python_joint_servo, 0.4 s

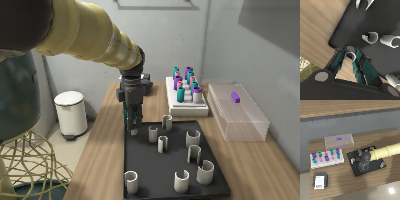R joints 128 49 46 132 100 65 -122, 548 -197 73, -1 1 -100, 22 -98 -1, 27. Torso joints 555. Base. Camera 488 -894 526, 15 87 -47, 99 -17 0
arm.servo_j([2.227, 0.863, 0.809, 2.295, 1.752, 1.131, -2.131])
arm.gripper.move(0.027)
torso.move(0.555)
base.move(0.000, 0.000, 0.000)

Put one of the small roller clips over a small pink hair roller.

arm.servo_j([2.319, 0.840, 0.886, 2.240, 1.917, 1.225, -2.194])
arm.gripper.move(0.016)
